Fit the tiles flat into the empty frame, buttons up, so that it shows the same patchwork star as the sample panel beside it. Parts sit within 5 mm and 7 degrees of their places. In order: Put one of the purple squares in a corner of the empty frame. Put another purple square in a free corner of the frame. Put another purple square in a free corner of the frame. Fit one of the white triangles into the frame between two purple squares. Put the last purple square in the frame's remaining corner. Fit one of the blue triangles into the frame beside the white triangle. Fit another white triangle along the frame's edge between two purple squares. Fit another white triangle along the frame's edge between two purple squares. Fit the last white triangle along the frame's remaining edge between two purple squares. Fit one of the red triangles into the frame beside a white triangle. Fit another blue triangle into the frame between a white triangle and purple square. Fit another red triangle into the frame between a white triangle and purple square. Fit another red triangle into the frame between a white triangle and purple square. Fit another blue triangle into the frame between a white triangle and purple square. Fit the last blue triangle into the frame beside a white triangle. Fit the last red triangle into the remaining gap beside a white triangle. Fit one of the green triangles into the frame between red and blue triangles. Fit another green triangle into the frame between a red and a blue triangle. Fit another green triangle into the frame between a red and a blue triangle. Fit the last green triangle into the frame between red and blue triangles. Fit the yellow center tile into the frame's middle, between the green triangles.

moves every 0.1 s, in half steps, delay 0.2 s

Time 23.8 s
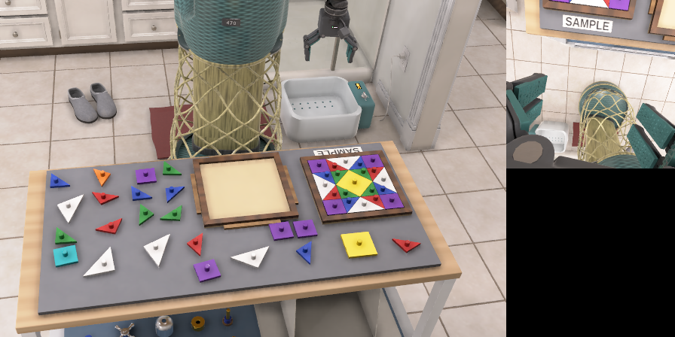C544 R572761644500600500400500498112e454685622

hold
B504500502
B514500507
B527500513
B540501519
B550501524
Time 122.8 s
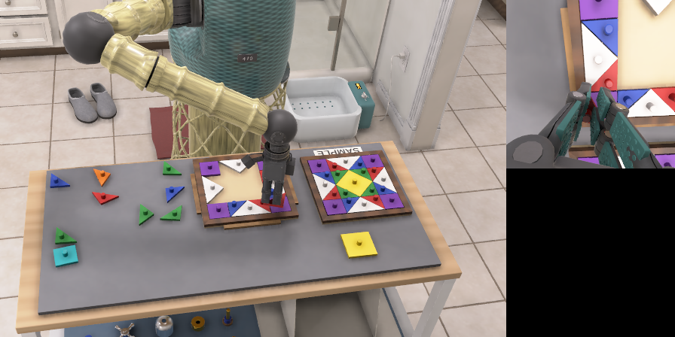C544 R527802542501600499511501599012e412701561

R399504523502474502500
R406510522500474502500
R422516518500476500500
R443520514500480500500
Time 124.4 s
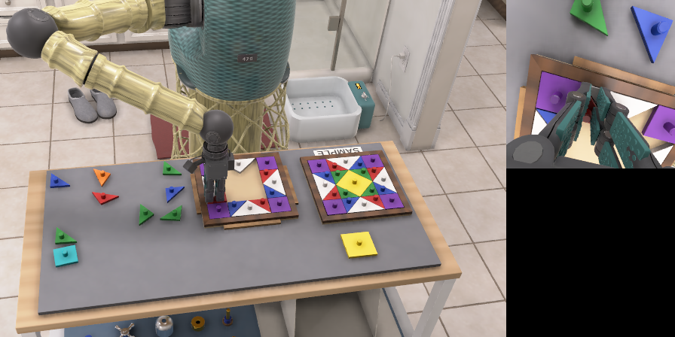C544 R494812549500600499480501598012e385708572

hold
hold
hold
R500500502500500500510
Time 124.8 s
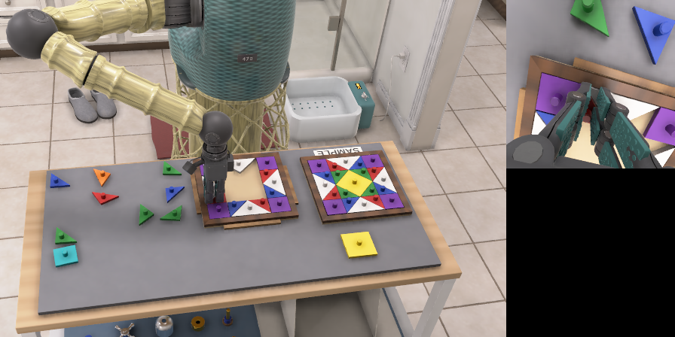C544 R494813549500600499481501598012e385708572

R502500500500500500507
R502500500
hold
R500488500
R500468500
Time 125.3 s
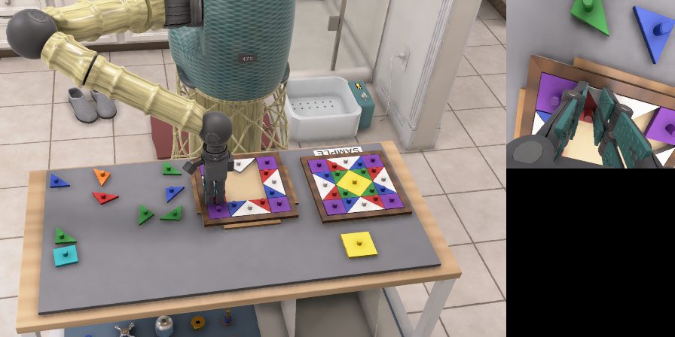C544 R494812549500600499481501598019e385708572

R486458502500502500500
R461466506500506500500
R432478510500510500521
R411488511500510500500
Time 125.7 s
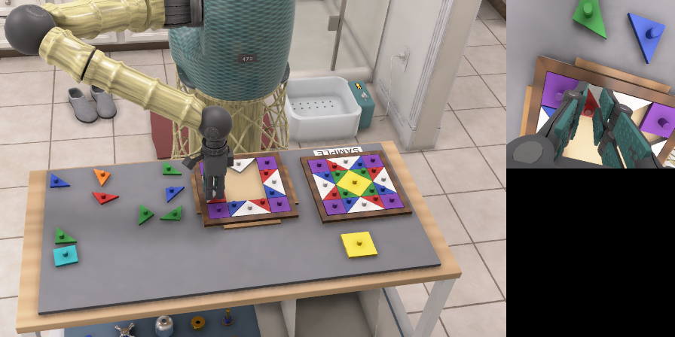C544 R492806549500600499482501598019e380706576

R399494513502510500500
R395498514502510500500e409534577
R395500512500512502500e411540581
R395500512500512502500
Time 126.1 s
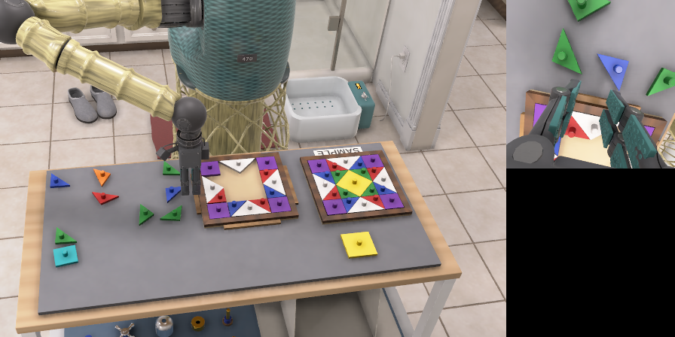C544 R472804551500600500489500599040e361710591

R397500512500510502500
R395500512500510502500
R395500512502510502500
R395500514502510500500
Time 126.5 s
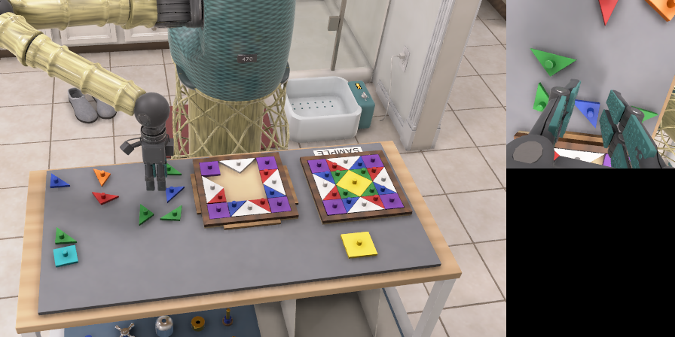C544 R449804553500600499497501600040e343720611

R395500512500510502500
R395500512500510502500
R397500512500510502500
R395502510500512502500
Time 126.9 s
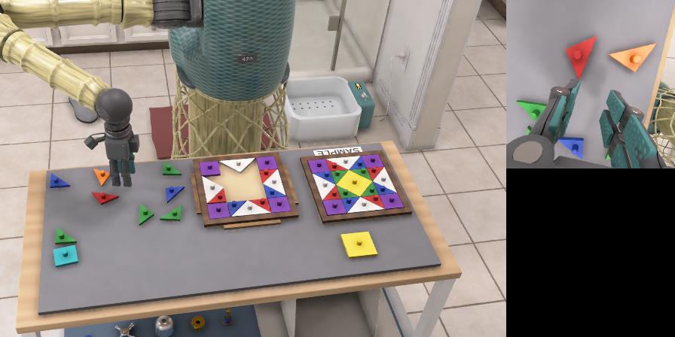C544 R426804556500600499505501600040e330735633

R395500510500512502500
R393500512502510502500
R395502512502510502500e490564577
R399506511500512502500e495552570
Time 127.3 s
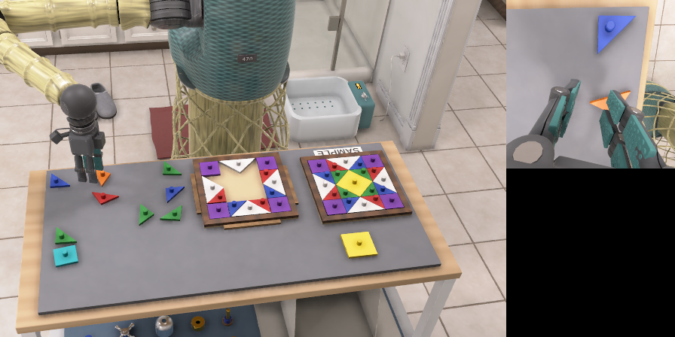C544 R404804559501600499513500599040e325752653

R414510509499510504500e497544558
R432516508499510504500
R457514503
R480508501
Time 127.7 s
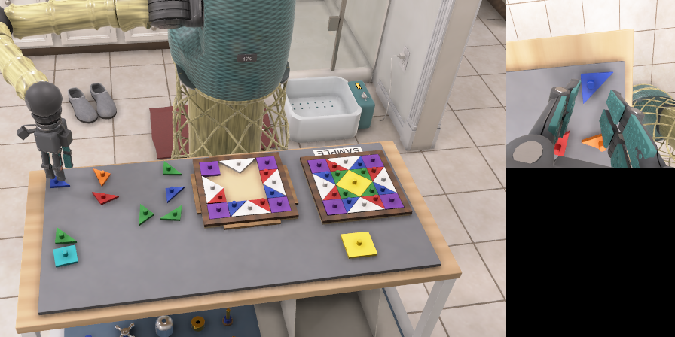C544 R384806561500600500520500598040e324763667

R496500499
hold
hold
hold
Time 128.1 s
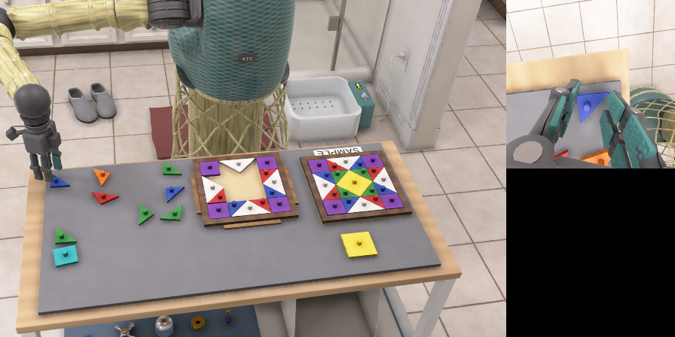C544 R380808561500600499522501597040e324764668

hold
R502498500
hold
hold
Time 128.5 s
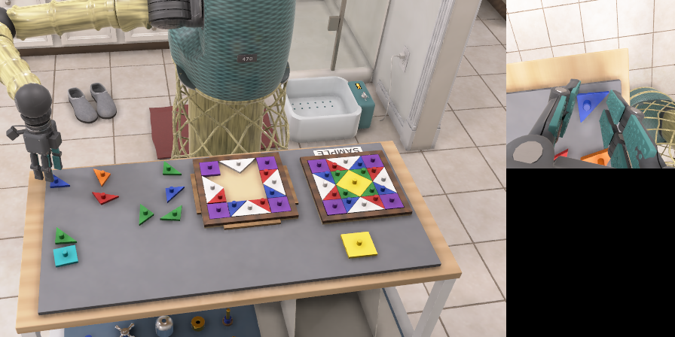C544 R380807561499600499522501597040e324764668

R500498500
hold
R500500500500502500490
R500512500
R498526498502502500487
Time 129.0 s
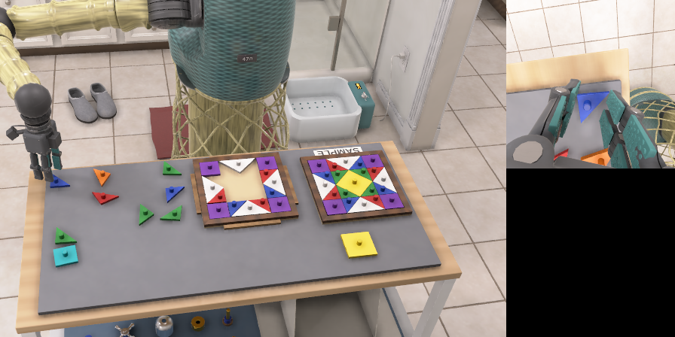C544 R380807561499600499523501597040e324764668

R498530500
R500528500500500500500
R502518502
R502508500
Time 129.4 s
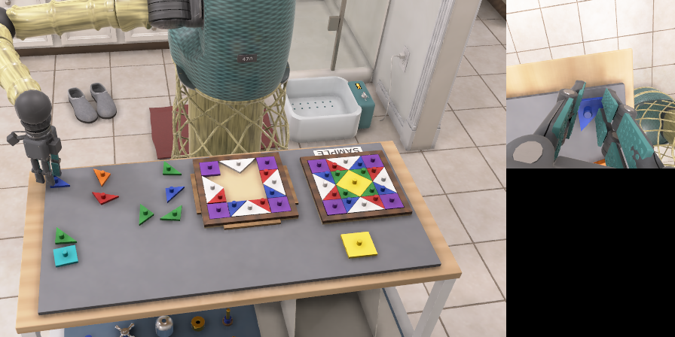C544 R379813561499600500523500597027e324763668

hold
R500502500
R500502500500500500473
hold
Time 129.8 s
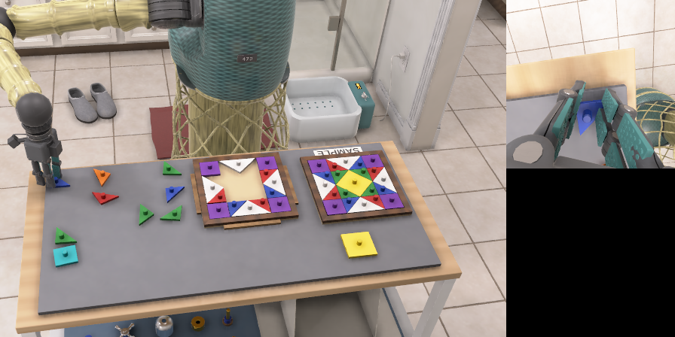C544 R379814561499600500523500597027e324763668

hold
hold
hold
hold
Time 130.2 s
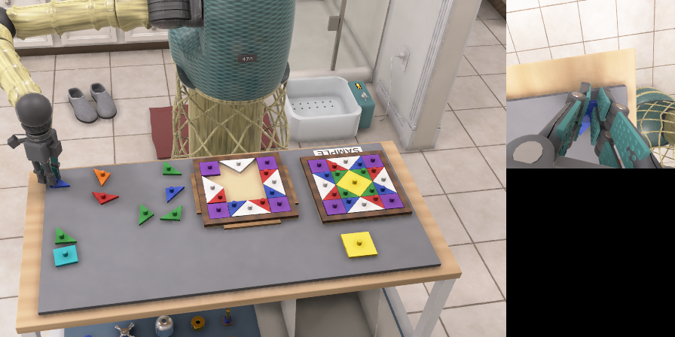C544 R379814561499600500523500597012e324764668

R502480500
R506460501500498500500
R528448504500486500500
R556452507500474500500
R586464509500468500500
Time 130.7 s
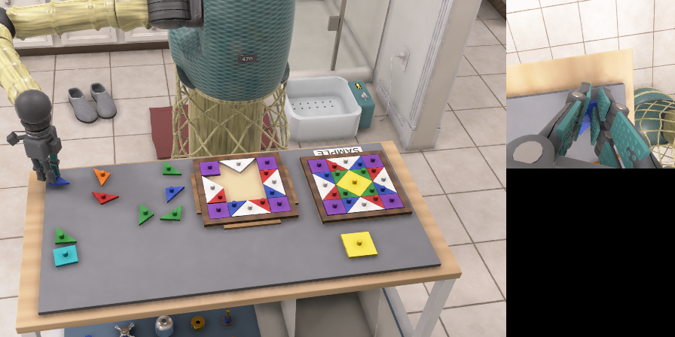C544 R380809561500600500522500598012e324763667

R605478512500466500500
R611490513500466500500
R613496513500466498500
R611498513500466498500
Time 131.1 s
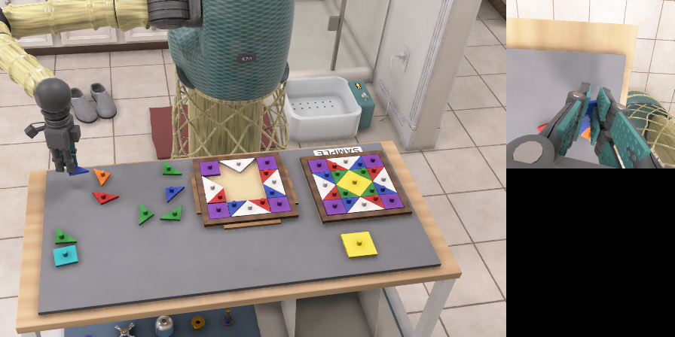C544 R398803563499600499498501600012e324754656

R609500513500466498500
R607500513500468498500
R607500513500468498500
R609500513500466498500
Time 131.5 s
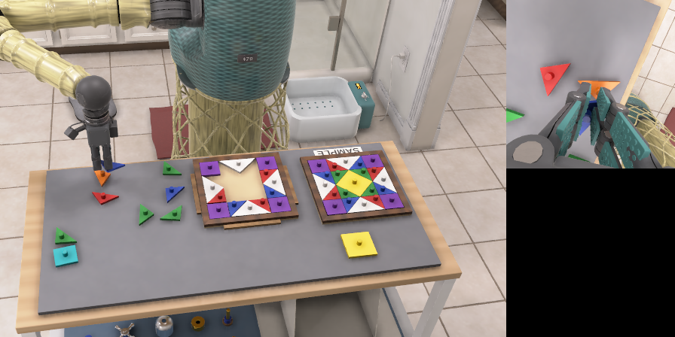C544 R422803566499600499473500596012e328739638

R611498513500466498500
R610498511500468498500
R609500513500466498500e575434394
R611500513500466498500e581442395
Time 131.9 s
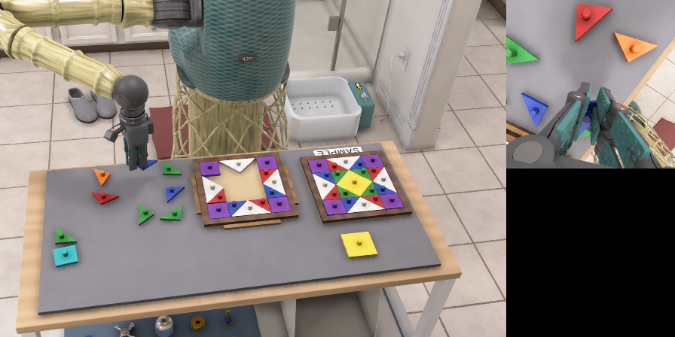C544 R445802569499600499451500587012e340721616

R612498511500466498500e589446398
R612498511500466498500e598450402
R610500511500468498500e599458408
R610500511500468498500e604464413
